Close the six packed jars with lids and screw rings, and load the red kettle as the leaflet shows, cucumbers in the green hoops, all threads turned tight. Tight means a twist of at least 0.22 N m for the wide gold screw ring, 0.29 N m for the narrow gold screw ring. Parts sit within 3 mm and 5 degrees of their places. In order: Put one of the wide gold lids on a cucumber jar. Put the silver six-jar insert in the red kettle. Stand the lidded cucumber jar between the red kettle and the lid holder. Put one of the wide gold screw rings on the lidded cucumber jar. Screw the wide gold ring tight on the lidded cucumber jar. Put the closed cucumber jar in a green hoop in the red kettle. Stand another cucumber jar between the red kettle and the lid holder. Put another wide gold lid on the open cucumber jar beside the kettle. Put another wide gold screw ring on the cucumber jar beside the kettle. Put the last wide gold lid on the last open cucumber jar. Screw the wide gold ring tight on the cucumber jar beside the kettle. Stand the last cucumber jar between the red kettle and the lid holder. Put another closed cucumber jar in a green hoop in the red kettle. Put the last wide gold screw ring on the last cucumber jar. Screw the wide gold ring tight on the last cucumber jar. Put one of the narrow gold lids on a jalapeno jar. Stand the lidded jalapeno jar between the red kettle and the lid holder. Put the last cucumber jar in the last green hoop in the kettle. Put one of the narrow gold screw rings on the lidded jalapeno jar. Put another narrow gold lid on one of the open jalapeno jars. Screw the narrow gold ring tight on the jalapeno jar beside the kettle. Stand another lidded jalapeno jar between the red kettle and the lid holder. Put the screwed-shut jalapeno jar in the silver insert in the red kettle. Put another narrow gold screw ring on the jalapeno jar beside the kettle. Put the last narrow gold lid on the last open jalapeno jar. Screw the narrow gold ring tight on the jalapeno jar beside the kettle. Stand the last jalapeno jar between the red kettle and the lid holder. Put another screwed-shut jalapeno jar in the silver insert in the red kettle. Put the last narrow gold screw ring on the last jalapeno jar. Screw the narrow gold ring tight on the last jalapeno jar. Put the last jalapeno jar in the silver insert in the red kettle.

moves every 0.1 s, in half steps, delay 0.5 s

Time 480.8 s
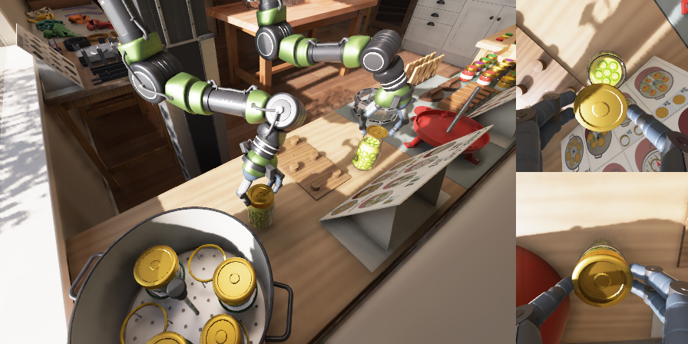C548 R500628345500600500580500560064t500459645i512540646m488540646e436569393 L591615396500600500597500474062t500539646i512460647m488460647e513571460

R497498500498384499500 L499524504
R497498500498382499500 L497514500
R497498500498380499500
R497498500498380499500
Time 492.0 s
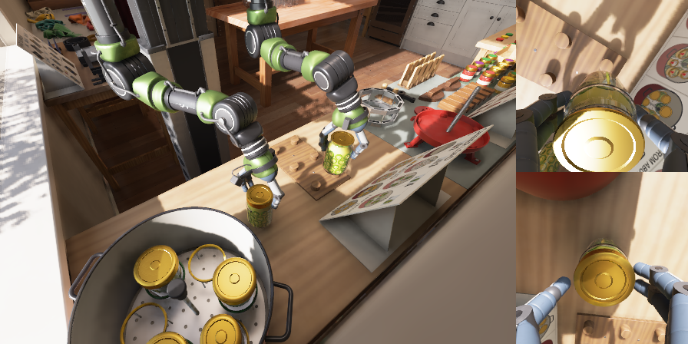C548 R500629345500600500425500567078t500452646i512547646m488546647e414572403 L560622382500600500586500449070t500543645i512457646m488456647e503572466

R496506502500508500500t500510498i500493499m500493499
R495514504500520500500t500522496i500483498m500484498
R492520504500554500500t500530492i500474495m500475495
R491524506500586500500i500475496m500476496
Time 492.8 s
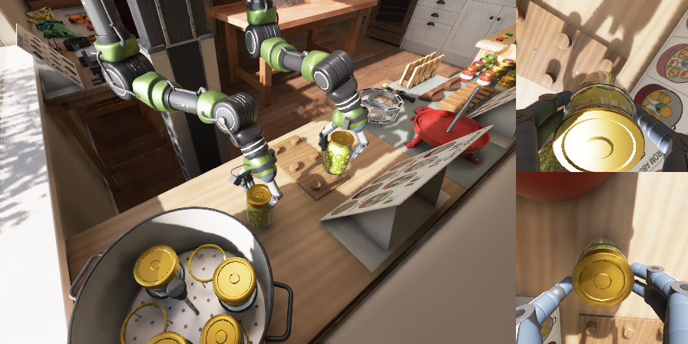C548 R500629346500600500430500572065t500459645i512542646m488541646e413572403 L560622382500600500586500449070t500543645i512457646m488456647e503572466

R491522506500624503500
R491520506500608503500
R491520506500586503500
R491520506502570504500
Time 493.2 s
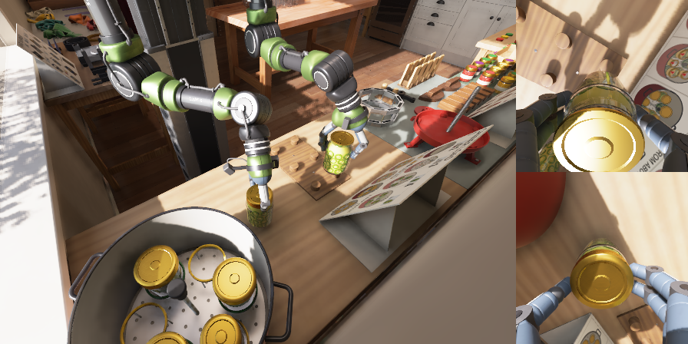C548 R500630346501600501488499599064t500458644i512540645m488539645e418572401 L560622382500600500586500449070t500543645i512457646m488456647e503572466

R491520506502552504500
R492520504502540504500
R492520504500526503500
R493520503502516501500
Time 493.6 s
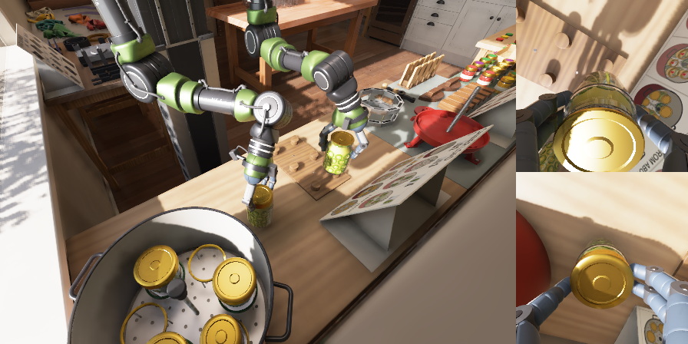C548 R500630345502600499556500583064t500458644i512540645m488539645e429571396 L560622382500600500586500449070t500543645i512457646m488456647e503572466

hold
hold
hold
R496506502t500520497i500484499m500485499
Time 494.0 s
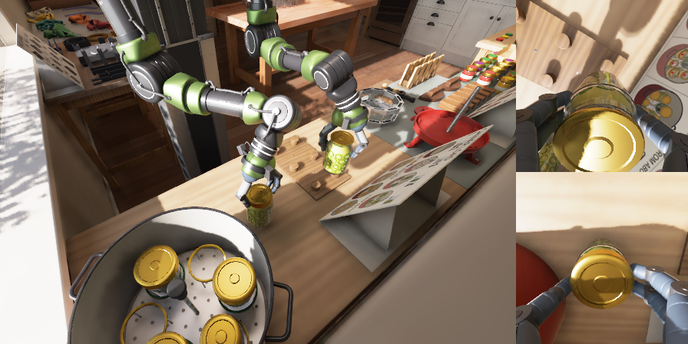C548 R499630346501600500578500563064t500459644i512540645m488539645e434569394 L560622382500600500586500449070t500543645i512457646m488456647e503572466

R499494502t500503500i500497500m500497500
R499492502t500499500i500501500m500501500
R499494502499500502500t500498500i500502500m500502500
R497494500499492502500t500497500i500503500m500503500
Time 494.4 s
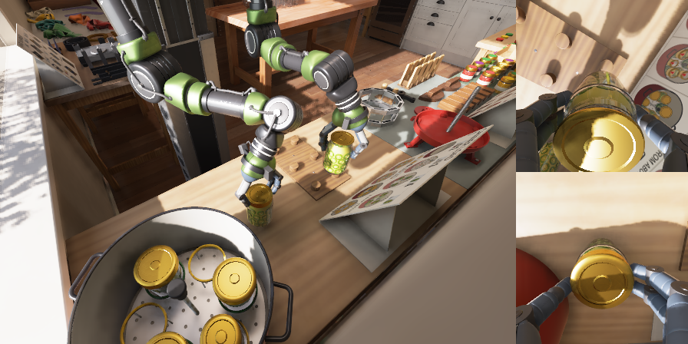C548 R499630346501600500580499560064t500459644i512541645m488539645e435569393 L560622382500600500586500449070t500543645i512457646m488456647e503572466

R496496502500478500500t500495500i500504500m500505500
R498498503500454500500i500504500
R499498502500432500500t500498501
R499498502498418499500i500501501m500502501
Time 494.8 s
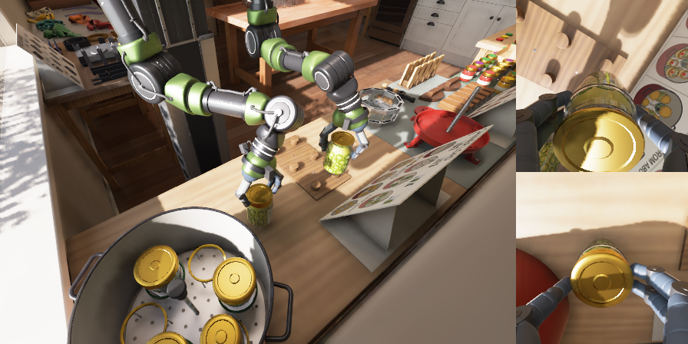C548 R500630346500600500580500560068t500457644i512542646m488541646e435569393 L561622382500600500586500449070t500543645i512457646m488456647e503572466

R497498500498412499500
R497500500498412499500
R497500500500416500500
R497500500500442500500
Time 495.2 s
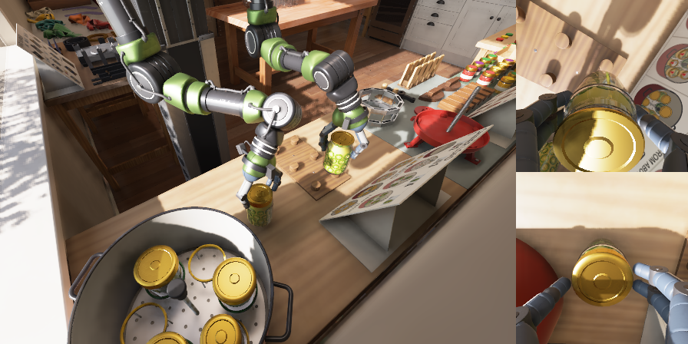C548 R500629346500600500569500572077t500452644i512547646m488546646e434569394 L560622382500600500586500449070t500543645i512457646m488456647e503572466

hold
R499498502500492497500
hold
hold
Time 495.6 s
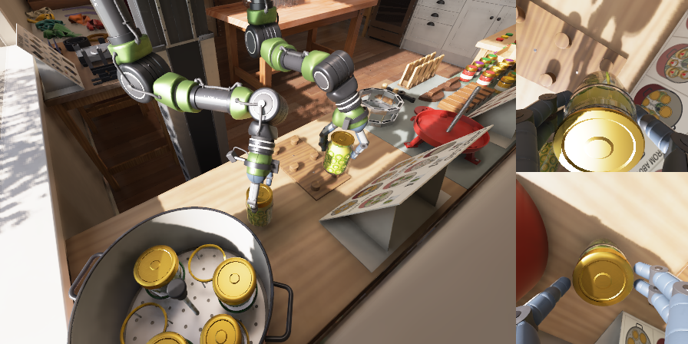C548 R500629346499600500524500597078t500452645i512547647m488547647e426571398 L560622382500600500586500449070t500543645i512457646m488456647e503572466

Rt500505501i500496500m500496500
R497496500t500513501i500488500m500488500
Rt500512500
R497500500t500501500i500500499m500499500
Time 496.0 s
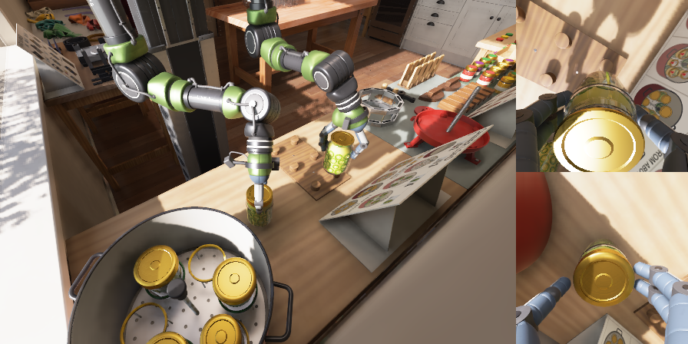C548 R500629346500600500505500600078t500452645i512547647m488547647e422572399 L560622382500600500586500449070t500543645i512457646m488456647e503572466

R495514504500508500500t500510498i500492499m500493499
R491528506500520500500t500522495i500482498m500483498
R491528506500548500500t500531491i500475496m500475495
R491522506500574500500t500530492m500476496
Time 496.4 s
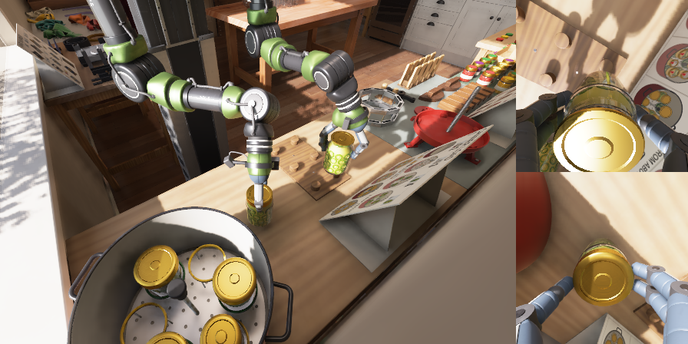C548 R500629346500600500505500600068t500458646i512543647m488543647e422572400 L560622382500600500586500449070t500543645i512457646m488456647e503572466

R492518504502590501500t500532492i500474496m500474496
R495518504500592503500t500531492
R494518501500580503500
R493518503500566503500
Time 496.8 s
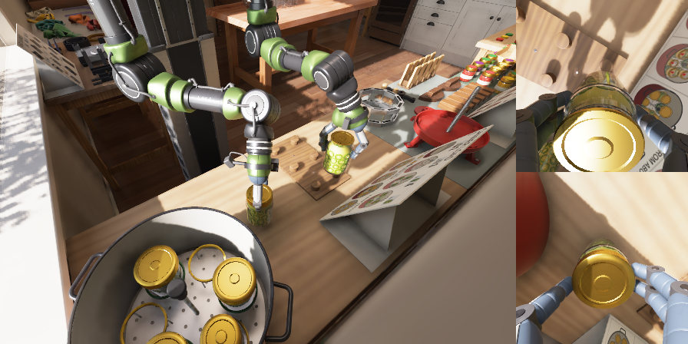C548 R499630346501600500512500599065t500460645i512542646m488542646e422572399 L560622382500600500586500449070t500543645i512457646m488456647e503572466

R492518501502552501500
R492518501500540503500
R492518501500526503500
hold
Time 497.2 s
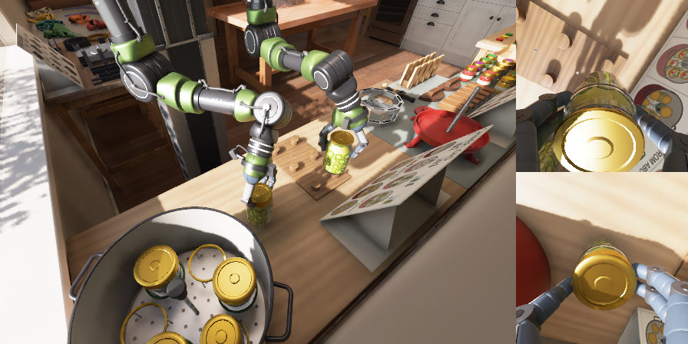C548 R499631346501600500557500582064t500461644i512542646m488542646e429570396 L560622382500600500586500449070t500543645i512457646m488456647e503572466

hold
hold
R492500504
R492480504500500503500
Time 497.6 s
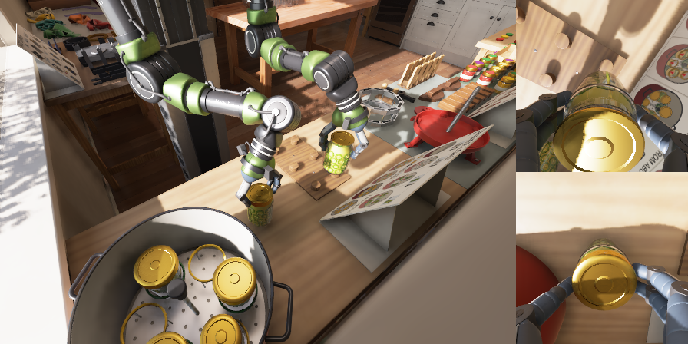C548 R499631346501600500578500562064t500461644i512543646m488542646e434569394 L560622382500600500586500449070t500543645i512457646m488456647e503572466

R493452503500482503500
R496420502500462500500 L496492499
R497382500498444499500 L482492494500504500500
R492352497498436499500 L463494486500510500500
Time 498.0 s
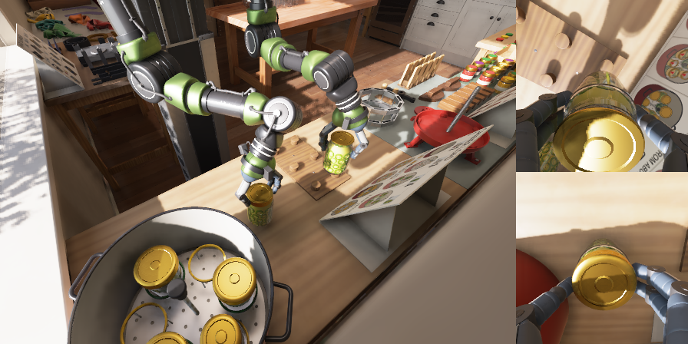C548 R499631346501600500580500560064t500461644i512543646m488542646e435569393 L560622382500600500586500449070t500543645i512457646m488456647e503572466

R485342487500438500500 L437498467500518500500
R476344475500446500500 L415502451500526500500
R463360459500456500500 L392504432499534502500
R453374446500466500500 L374504421499538502500
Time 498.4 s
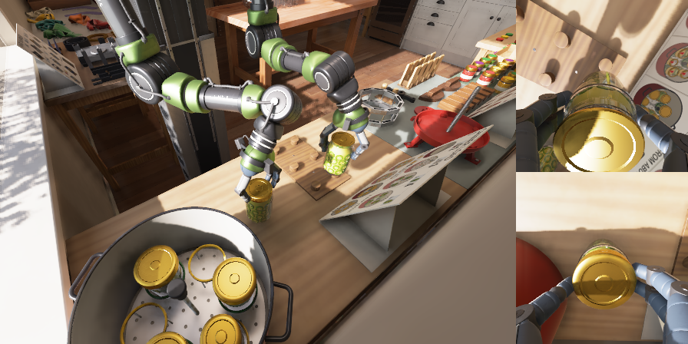C548 R499623346500600500571500570064t500461644i512543646m488542647e433570394 L561622382500600500586500449070t500543645i512457646m488456647e503572466

R442390433499478502500 L363504416499540502500
R433408425 L359504415499540502500
R425428416499504502500 L360504417497538500500
R421448411500516500500 L366506423499534502500
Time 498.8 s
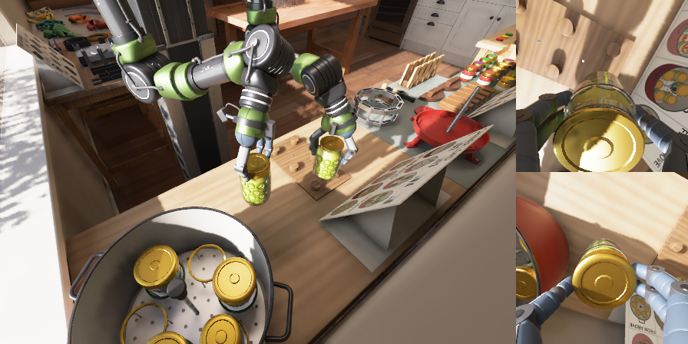C548 R497600344500600500545500589064t500461644i512543646m488542647e430570395 L552623377500600501581500441070t500543645i512457646m488456647e503572466

R421472411500526500500 L383510433499528502500
R426498415499534502500 L403518443499524502500
R437532427499544502500 L426534456499518502500
R447562440497554500500 L443546466499514502500
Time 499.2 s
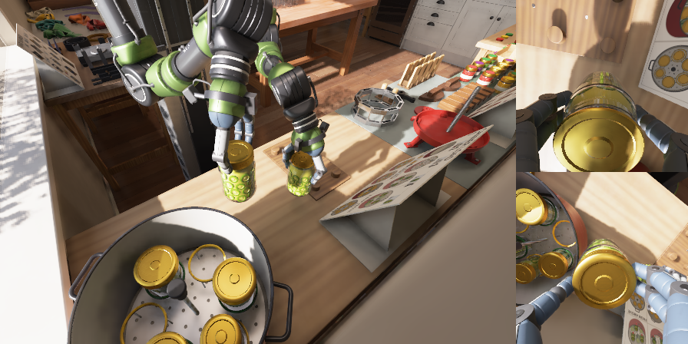C548 R486579332500600500530500595064t500461644i512543646m488542647e432570391 L527625361500600501563500422070t500543645i512457646m488456647e502571461

R460596456497564500500 L464552481
R472622470499566502500 L480550490497504500500
R483644486499552502500 L493540500
R491652496499532502500 L499528502
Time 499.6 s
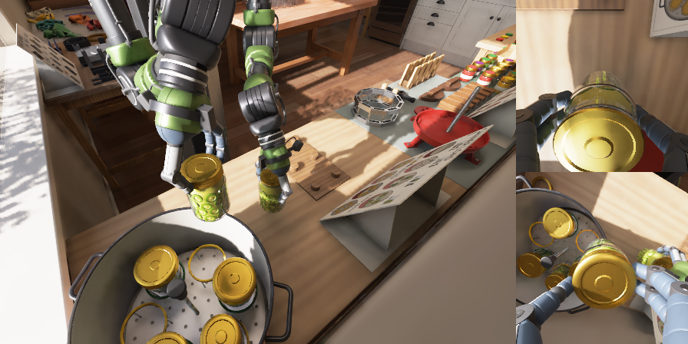C548 R473576316500600501545499589064t500461644i512543646m488542647e432568384 L507628349500600501549500413070t500543645i512457646m488456647e500570452

R496644502 L500512503
R499628504498504499500
R501598506
R501566506
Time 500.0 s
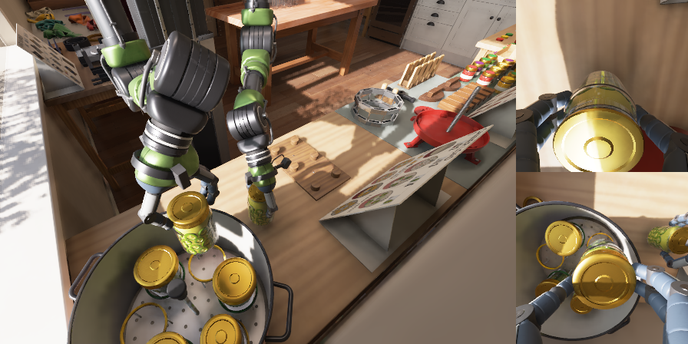C548 R466594307500600501574500567064t500461644i512543646m488542647e430568383 L501638345500600500545500411070t500543645i512457646m488456647e498569446

R502532504
hold
hold
hold
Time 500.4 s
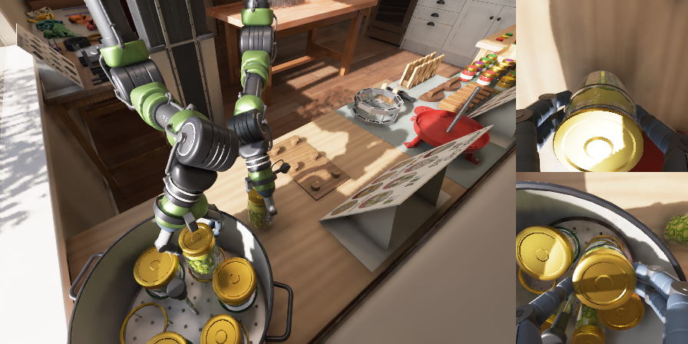C548 R465619307499600501580500560064t500461644i512543646m488542647e427569385 L501641345500600500545500410070t500543645i512457646m488456647e498569446

hold
R500502503
R502508501
R502512501
